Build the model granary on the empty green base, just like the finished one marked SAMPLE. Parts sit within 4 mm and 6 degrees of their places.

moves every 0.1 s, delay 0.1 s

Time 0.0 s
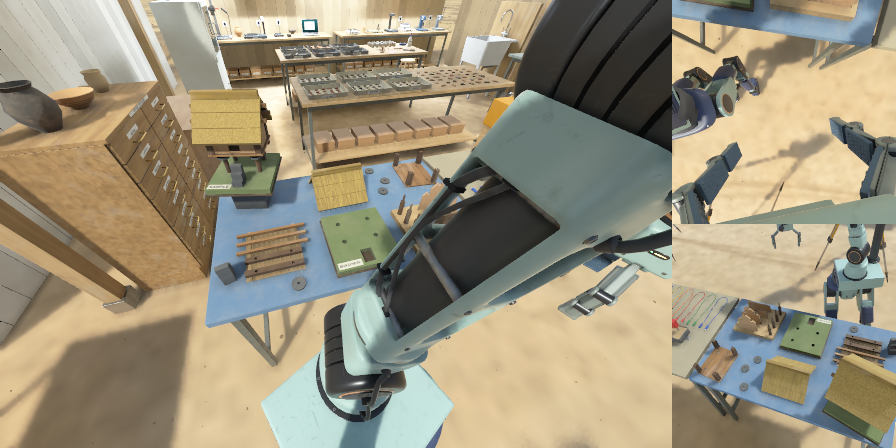C548 R610601299499600500578500563138e530506274 E461547

hold
R499496502
R498490505500501500500
R492491515500502500500
R486497529500504500480
R481505539500506500500
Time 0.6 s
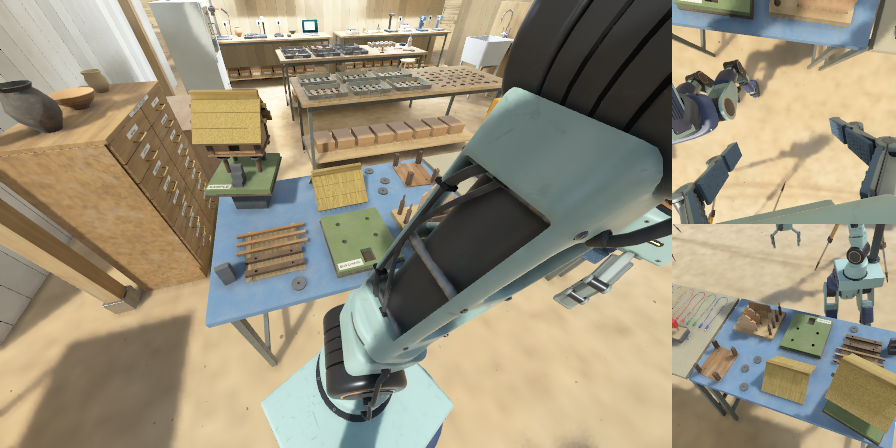C548 R607599306499600500580500560135e528505275 E461547

R479510544500507500460
R477514546500507500469
R477515546500506500460
R478515545501506500472
R478515545501507501463
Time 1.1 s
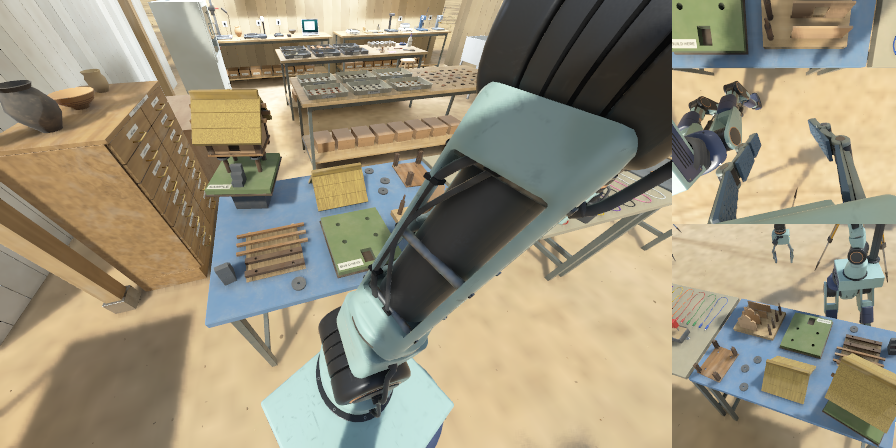C548 R596605328500600499586501550076e528505280 E461547

R478516545501507501500
R478516546501506500474e511506514
R478515545501506500500
R478515544501507500500
R477516546501507500500
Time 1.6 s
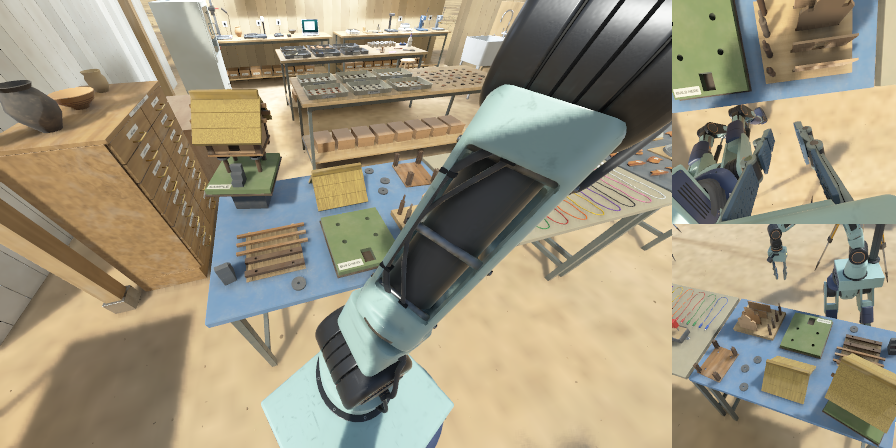C548 R583613353499600500592501539037e533508288 E461547

R478517545501507500500
R480520541500506500500
R482523537500505500500
R488523526501504500500
R495519512
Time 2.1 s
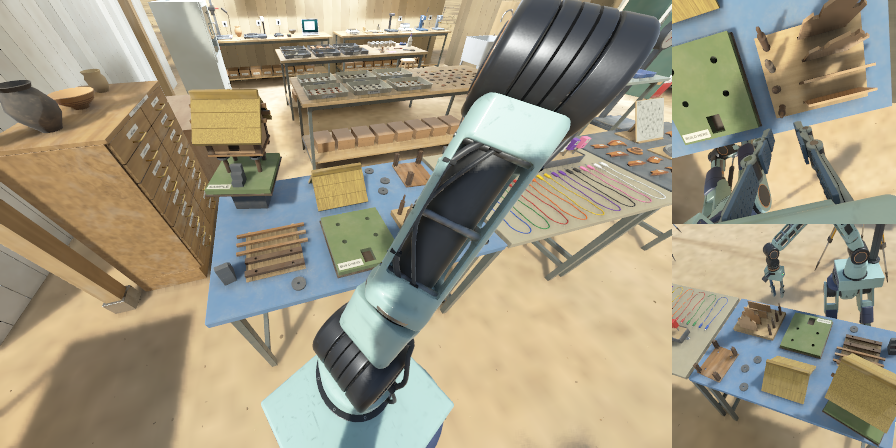C548 R572624375500600499596501528037e538515303 E461547

R499514503
R500509500
R500504500
hold
hold
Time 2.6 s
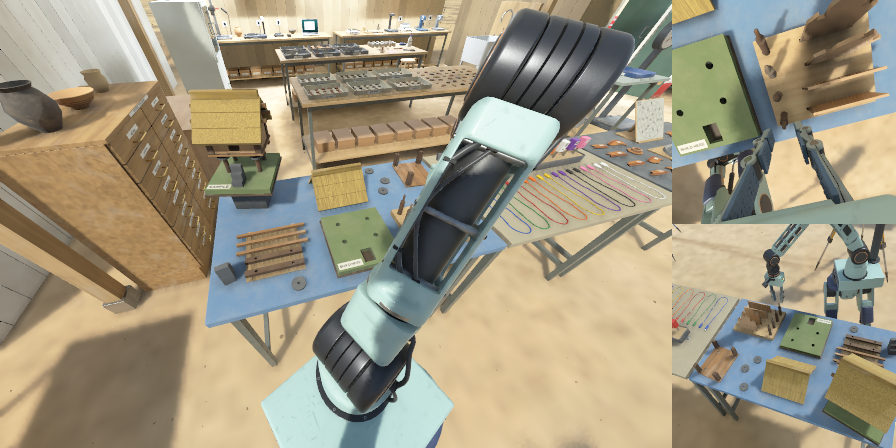C548 R572630377500600500596500527037e539518307 E461547

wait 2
R500508501
R499516502
R500525501
R500530500501500500500e511510508
R500533500e512511509
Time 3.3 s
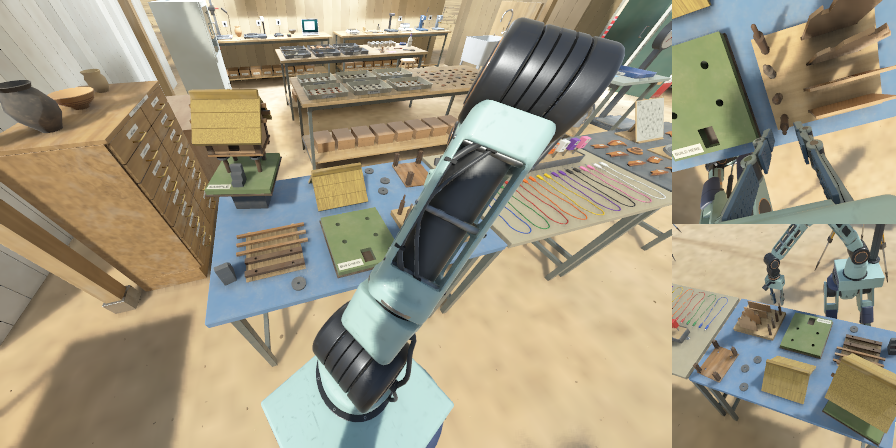C548 R572638377499600500596501527037e543521310 E461547

R500530501e509511510
R500523500e506509509
R500515500e504506505
R500507500e502503503
Re501501501
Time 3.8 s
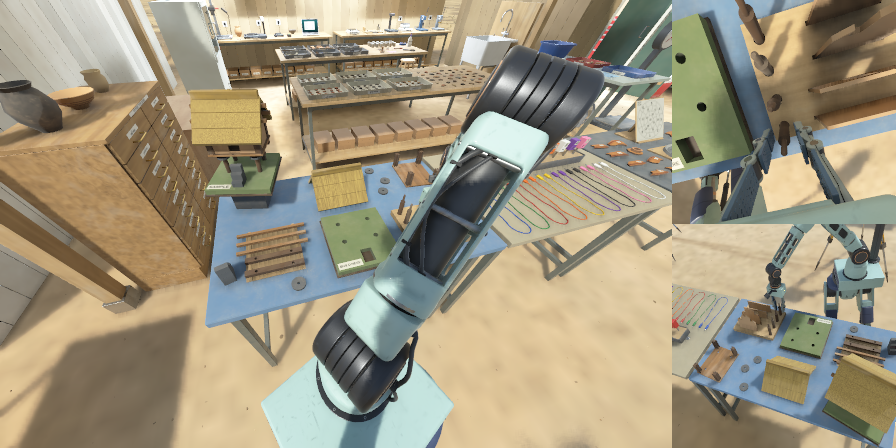C548 R571651377499600501596501527037e546525314 E461547

R500500500
R500500500500500500463
R500500500
hold
hold
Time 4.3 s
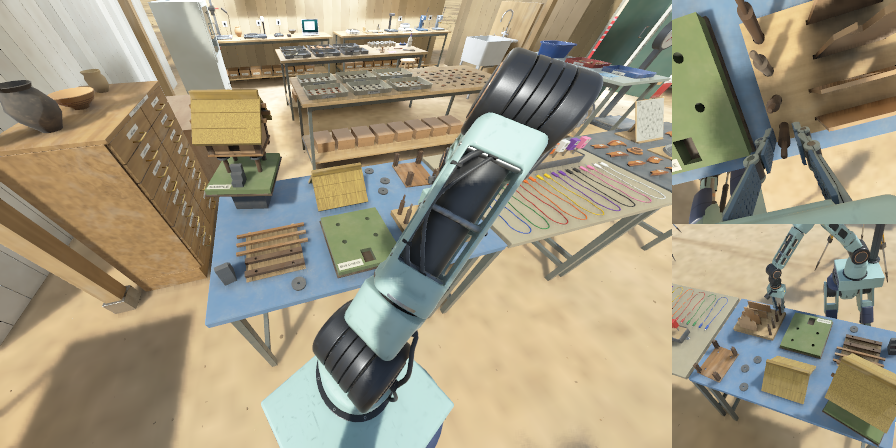C548 R571651377499600501596500527019e546525314 E461547

hold
hold
hold
hold
R500493500
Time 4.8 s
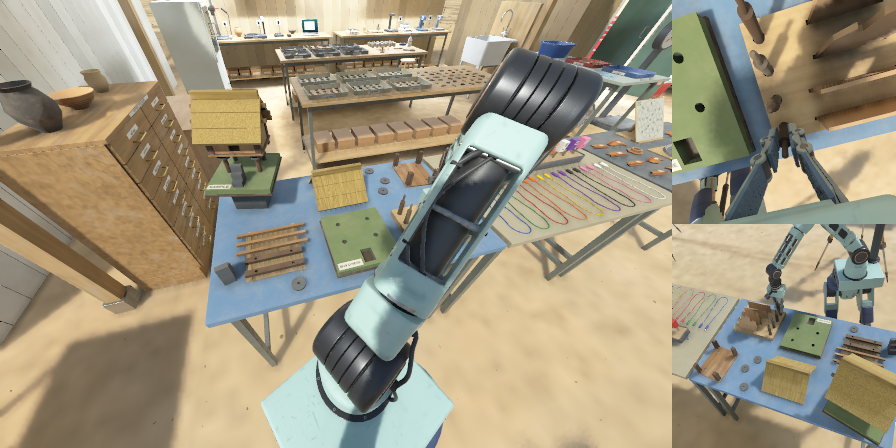C548 R571651377499600501596500527016e546525314 E461547

R500485500
R499478500
R495476501
R481478506
R466483510
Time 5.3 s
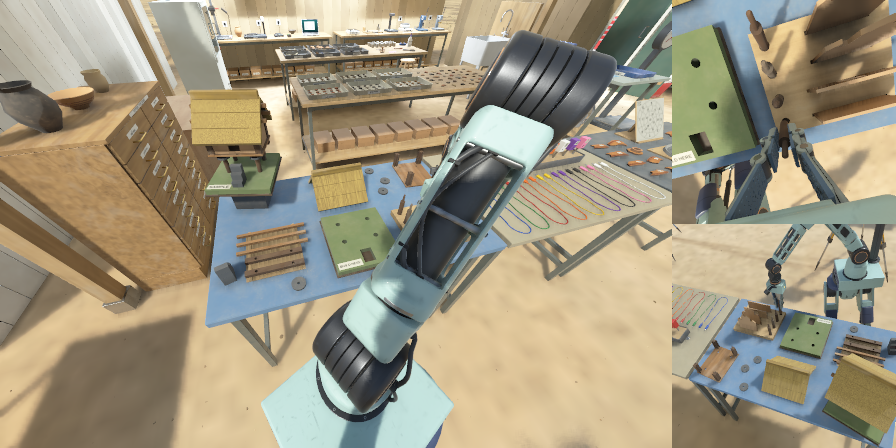C548 R568640378499600501596500527016e541520310 E461547

R455489513
R451493515
R448496516
R448497516
R448497516
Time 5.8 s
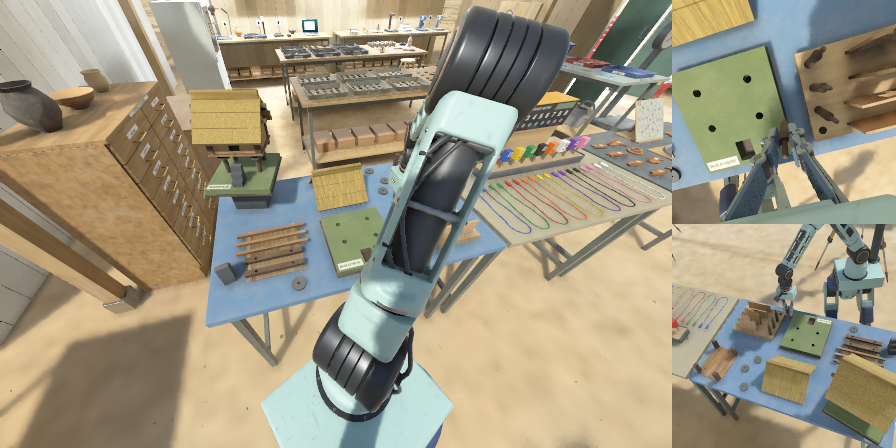C548 R541636386500600500596500527016e530517313 E461547

R448498516e485501509
R448498516e486502510
R449498515e484503511
R447498516e483504513
R449501515
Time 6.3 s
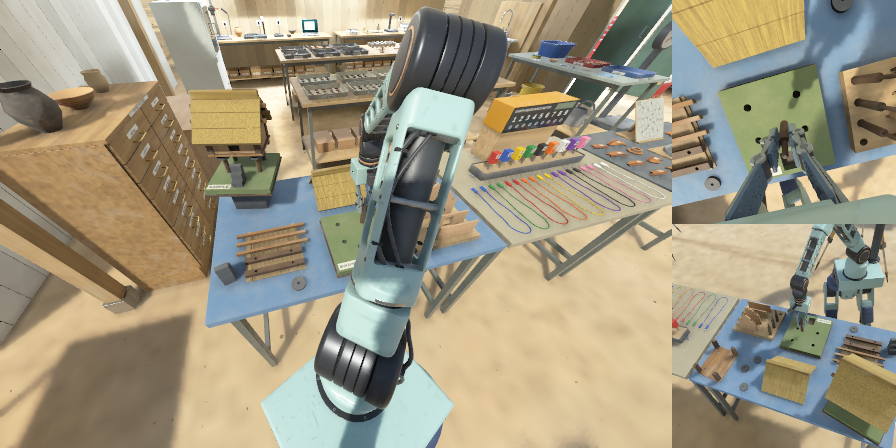C548 R512635394500600500596500527016e520519320 E461547

R454505514
R460510512
R476514508
R490515504
R498511501
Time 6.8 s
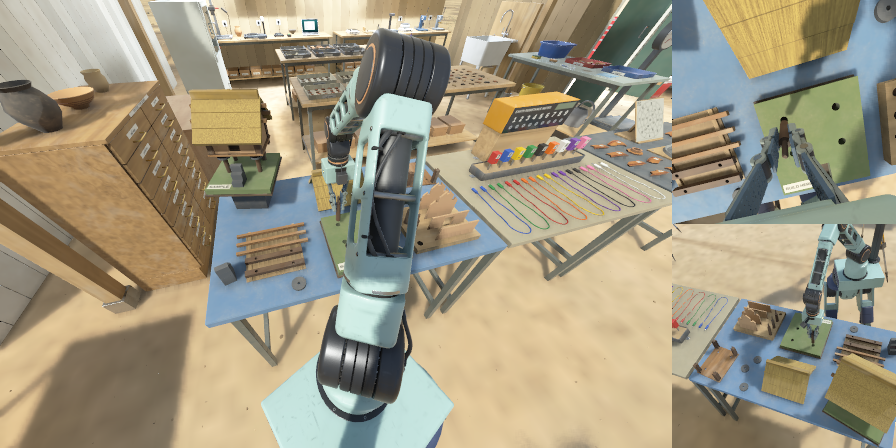C548 R495641400500600500596500527016e514523328 E461547

R500507499
hold
hold
hold
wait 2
R501503500
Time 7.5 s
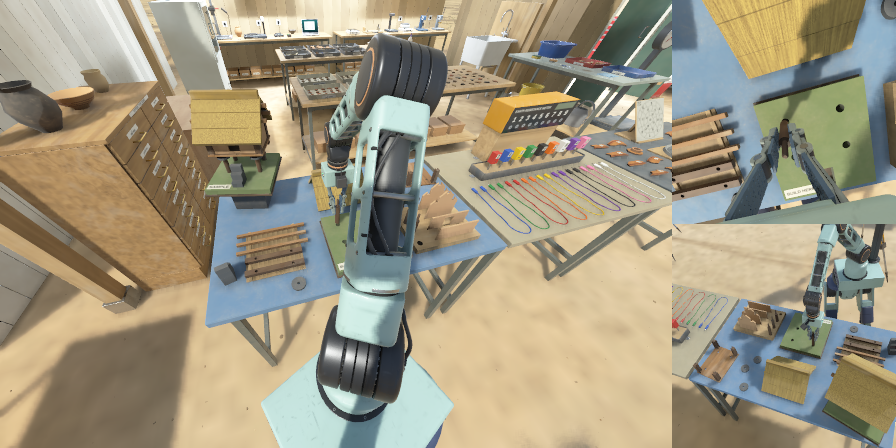C548 R495643400500600501596500527016e514524328 E461547

R502505500501500499500
R502506500
R500506500500500499500
R500507500
R500507500
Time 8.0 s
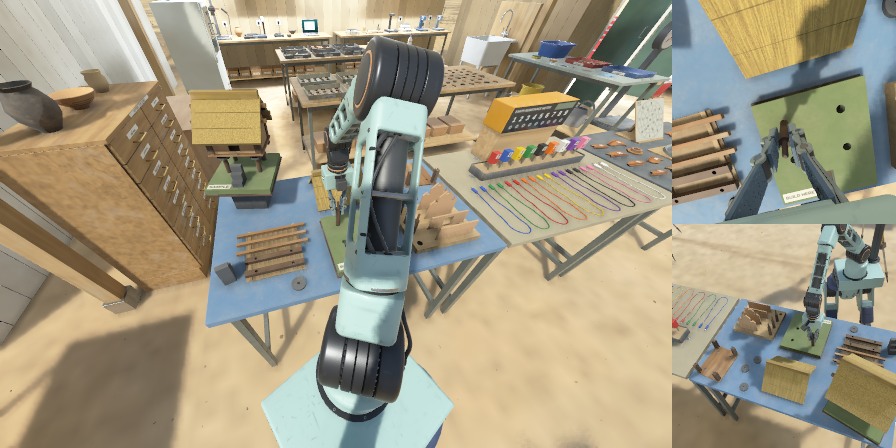C548 R496646400501600501596499527016e513525329 E461547

R500509499
R500513500
R500511500
R500507500
hold
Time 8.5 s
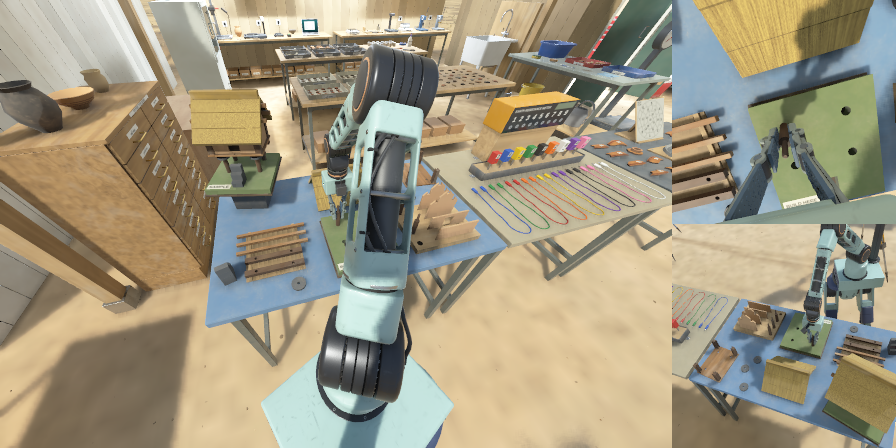C548 R496651399501600501596499527017e513527332 E461547

hold
R500501500500500500513
hold
hold
hold
hold
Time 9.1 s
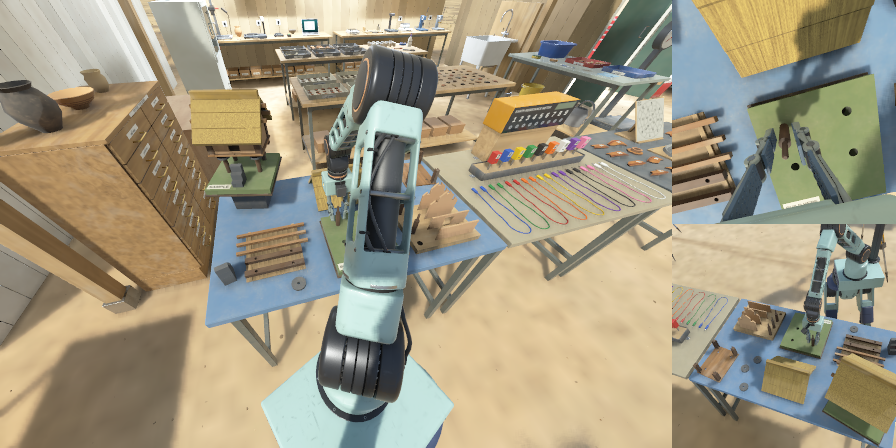C548 R496651399501600501596499527030e513527332 E461547

hold
hold
hold
R500491500
R500481500
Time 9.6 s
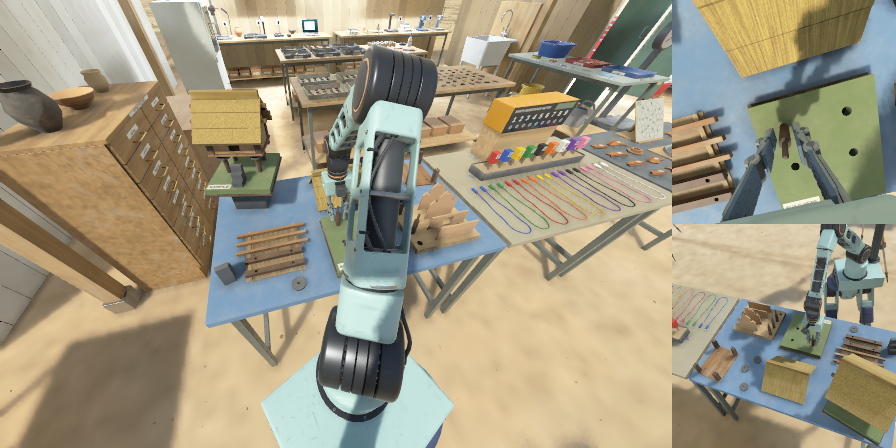C548 R496651399501600501596499527030e513526331 E461547

R500468500
R501461500
R507464499
R515473498
R531482496
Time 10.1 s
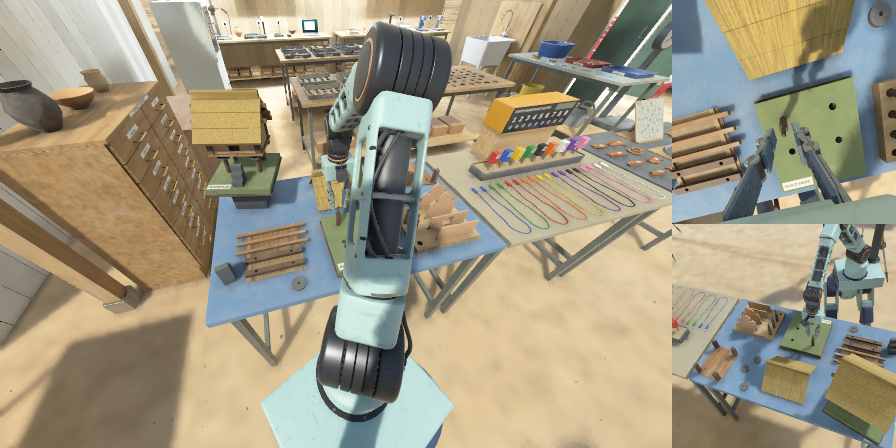C548 R498633399501600502596499527030e514519323 E461547

R544487494499500500503e519495487
R552491493
R553495493500500501500
R553497493
R554497492500500500503
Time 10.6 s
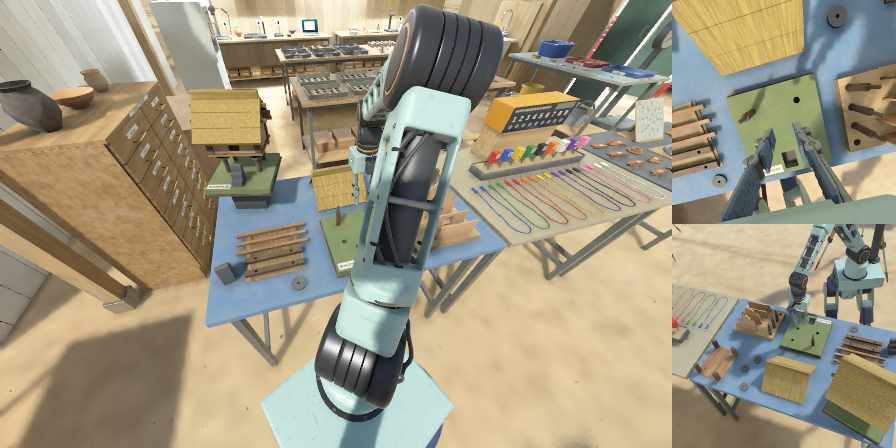C548 R523628396500600501596500527033e524517316 E461547

R554496493
R553497493
R554498493
R554500492
R549504493
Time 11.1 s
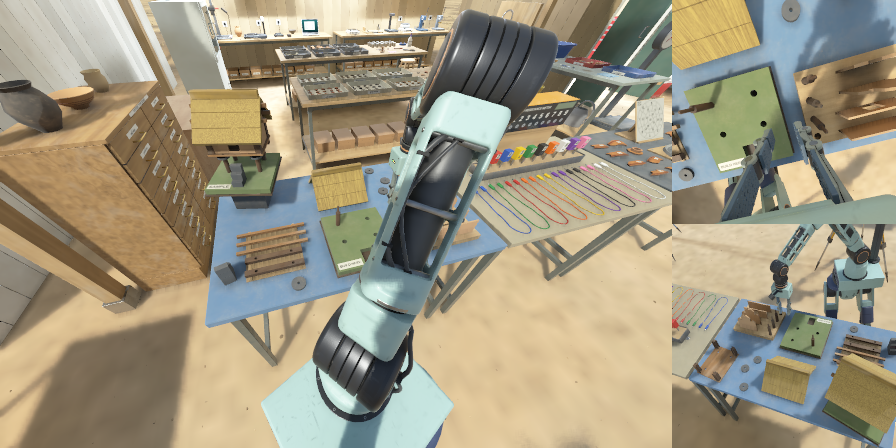C548 R553626392500600501596500527036e534519314 E461547

R541509495
R526514497
R510515499
R502511500e506504502
R500507500
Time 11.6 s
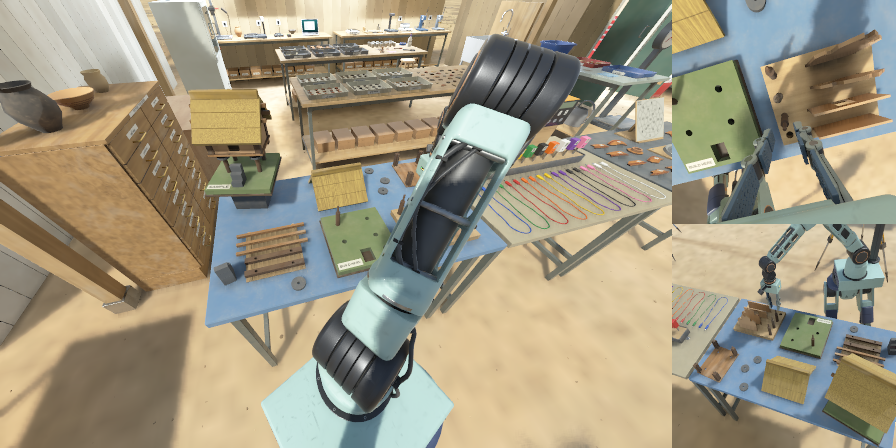C548 R568632390499600501596500527036e541523315 E461547

hold
R499501500
hold
hold
hold
R499506500499500500500
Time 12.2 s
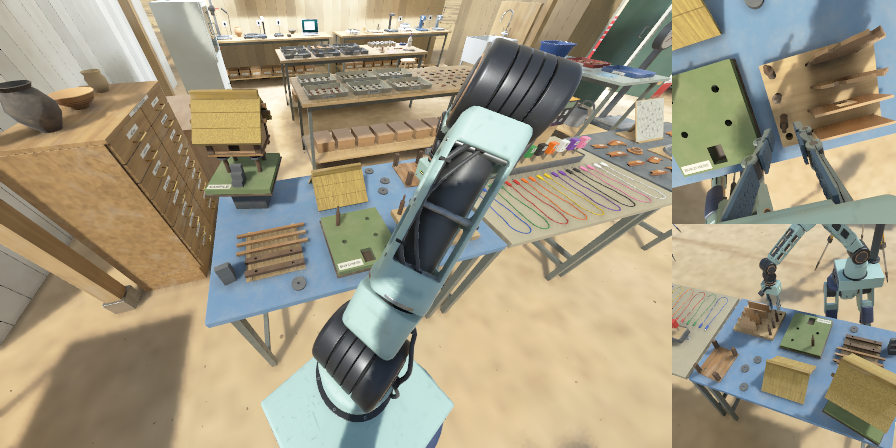C548 R568633390500600501596500527036e541523315 E461547

R499513501498500500500
R500521501
R501526500
R500528500
R500526501
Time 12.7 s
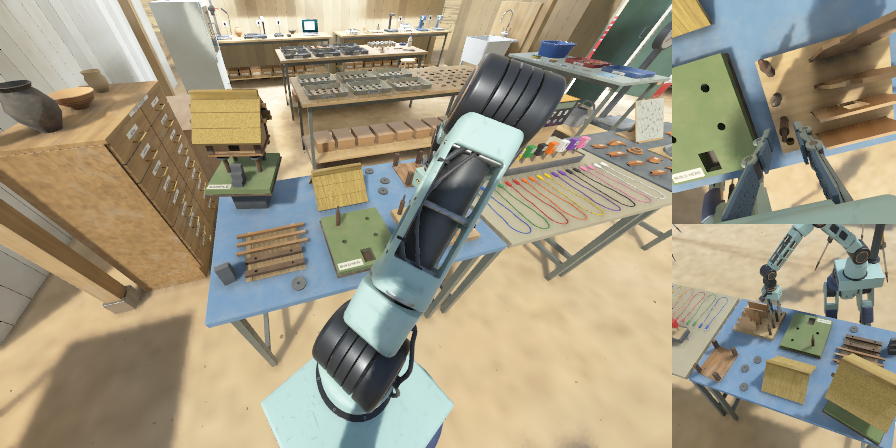C548 R568645390500600499596500527036e543528320 E461547

R500520500
R500512499
R500505500
R500502500
hold
